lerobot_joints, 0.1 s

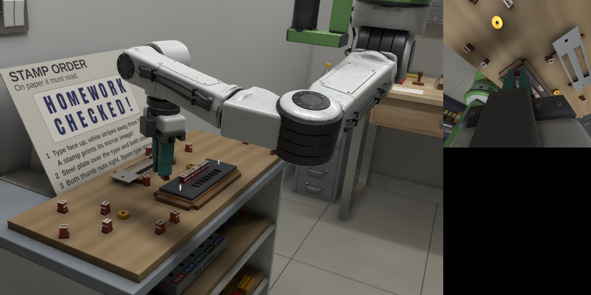R joints -90 78 84 103 -79 -99 -73, 683 275 98, 1 0 -100, 89 -46 0, 13. Torso joints 373. Base. Camera 184 1010 487, 42 -84 -35, -88 -47 7
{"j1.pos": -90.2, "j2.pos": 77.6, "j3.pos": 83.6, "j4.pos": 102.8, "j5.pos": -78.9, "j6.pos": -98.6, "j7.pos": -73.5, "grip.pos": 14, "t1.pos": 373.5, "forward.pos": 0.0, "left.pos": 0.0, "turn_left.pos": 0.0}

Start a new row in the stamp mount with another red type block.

{"j1.pos": -89.1, "j2.pos": 78.5, "j3.pos": 86.2, "j4.pos": 112.1, "j5.pos": -80.7, "j6.pos": -97.9, "j7.pos": -95.0, "grip.pos": 0, "t1.pos": 374.1, "forward.pos": 0.1, "left.pos": 0.0, "turn_left.pos": 0.0}
